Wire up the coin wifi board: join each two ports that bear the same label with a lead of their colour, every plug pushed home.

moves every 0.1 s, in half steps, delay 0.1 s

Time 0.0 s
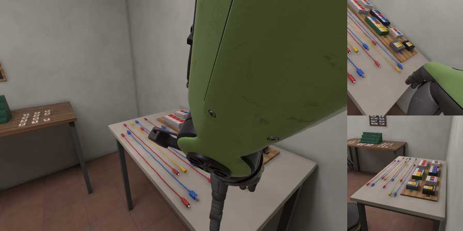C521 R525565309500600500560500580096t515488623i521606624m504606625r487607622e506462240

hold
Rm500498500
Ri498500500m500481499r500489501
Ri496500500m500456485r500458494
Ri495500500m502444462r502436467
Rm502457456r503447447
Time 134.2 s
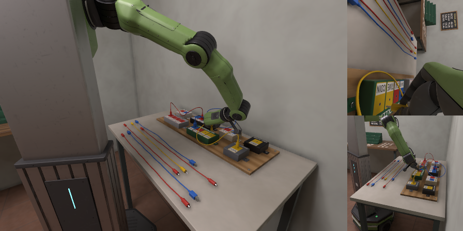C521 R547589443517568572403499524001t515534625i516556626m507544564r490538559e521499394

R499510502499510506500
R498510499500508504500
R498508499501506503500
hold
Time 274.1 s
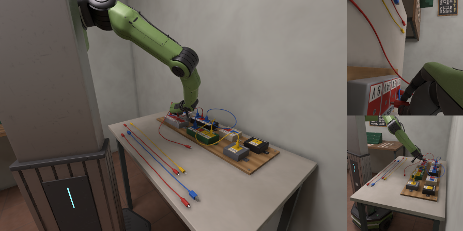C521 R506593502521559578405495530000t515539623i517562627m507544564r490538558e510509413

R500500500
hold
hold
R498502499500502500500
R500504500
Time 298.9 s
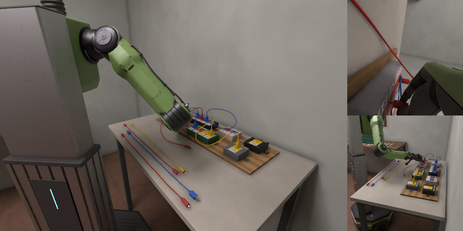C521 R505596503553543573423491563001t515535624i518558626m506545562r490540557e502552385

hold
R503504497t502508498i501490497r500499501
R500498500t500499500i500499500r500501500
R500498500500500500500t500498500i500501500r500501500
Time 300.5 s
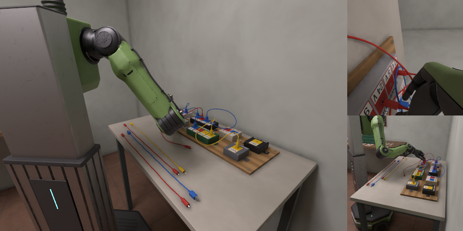C521 R504591504568561541449499586013t515527625i516567625m506544571r490540566e496559392

Rm500500502
Rt500505500i500496500m500500502
R503502503500500500500i500495500
R504506506t500505500
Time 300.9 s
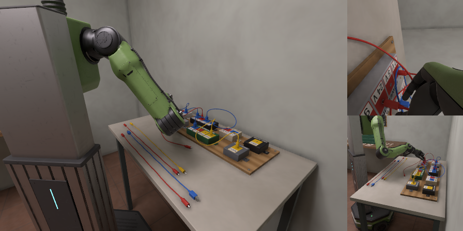C521 R504591504568561541449499586010t515529625i516565625m506543574r490540566e496559392

Rt500505500i500495500
R501502503500500500500t500505500i500495500
Rt500505500i500495500
Rt500505500i501495500
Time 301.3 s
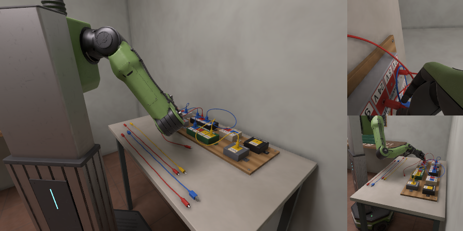C521 R505592504568561540450499586001t515535625i516559626m506543574r490540566e495559393

Rt500499500i501495500
Rt500502499i500498499
Rt501507497i501493497m500500499r500500499
Rt501513496i501491496m500500497r500500497
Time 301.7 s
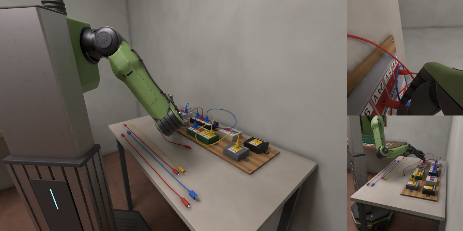C521 R505592504568561540450499586000t515536625i516556626m506543574r490540566e495559393

Rt502513496i502490496
R496500498t501508498i501493498m500500497r500500497
R495504496t501507498m500500497r500500497
R498506495500498500500m500500497
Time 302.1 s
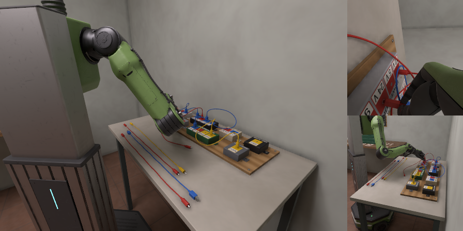C521 R505592504568561540449499586000t515538624i516556625m506544571r490540563e495560392

R501510494t501508497i501491497m500500497r500500497
R502512495t502510497i502489496m500500497r500501497
R504512495t502512496i502487495m500500497
R504512495t503513496i503485495m500500497r500501497
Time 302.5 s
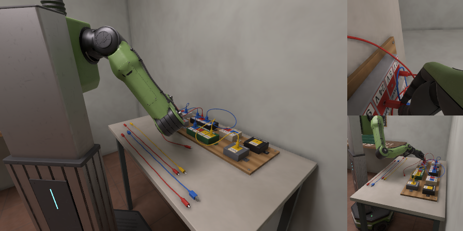C521 R504592504567561542448498586000t514539624i516557626m507544568r490541559e495559392

Rt503515495i503484494m500500497r500501498
R504512495t503516494i503483493
Ri503482493m500501498r500501499
R505514494498500499500r500501499
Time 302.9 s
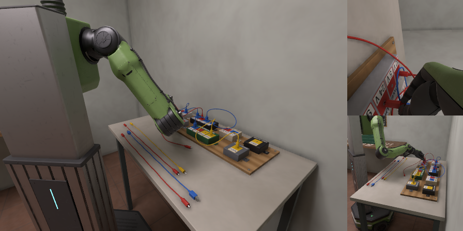C521 R504592504567561542448498585000t514540624i516557626m507544564r490542557e496559392

R507518490
R509522489497500501500
R510524487496500500500
R510524487496500500500
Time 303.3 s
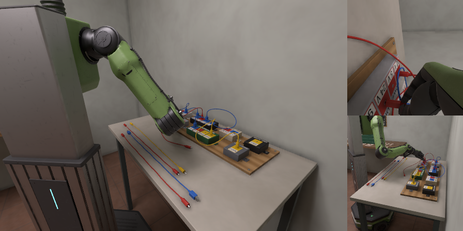C521 R504593503567561543447498585000t514541624i516557626m507545563r490543556e496558391

hold
hold
hold
R503506499498502499500t502514495i503482493
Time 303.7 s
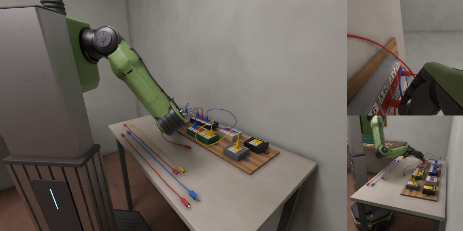C521 R505594503566561544446498584000t514541624i516557626m507545563r490543556e497558390

R500494504500500500500t502506497i502490496m500500502r500499503
R499492508t501494500i500502499m500499508r500499505
R497490507501500498500t500488501i499509500m500499510r500497508
R491484500t499488500i499511500r500498507
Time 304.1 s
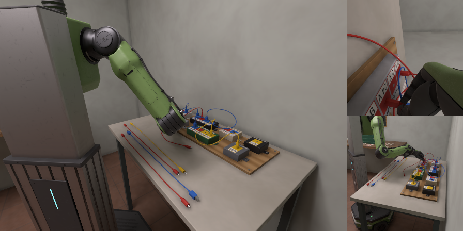C521 R505593504566561544447497584000t516538624i516556625m507545565r490542558e497558391

R489482495m499500505r500499505
R488478492t500496500i500503500r500500503
R488472492t500499500m500500501
R490480493500500500500t500501500
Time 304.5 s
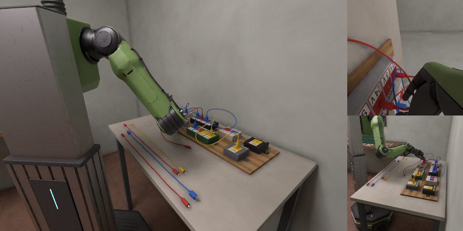C521 R503589503567560544446498584014t515527624i515567625m506544574r490540565e497557391

Rt500501500
hold
R500500500
hold
hold
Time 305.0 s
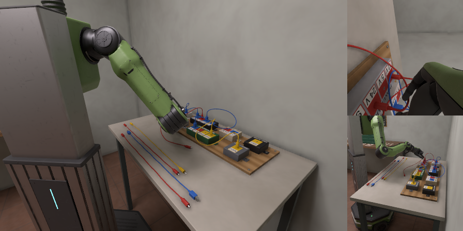C521 R502587502567560544446498584013t515527624i516566625m507544574r490540566e499556390

R500494500e501492498
R500482500e501480498
R500468500e500466500
R500456500e503458499
